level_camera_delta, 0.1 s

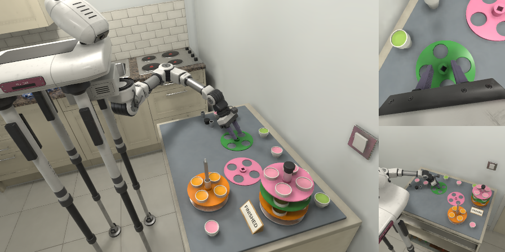R 161 756 954, 43 84 -33, -61 0 -79, 44. Base. Camera 808, -7 58 81, 99 11 0

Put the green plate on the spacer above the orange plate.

R500511500500500500500 B500500500
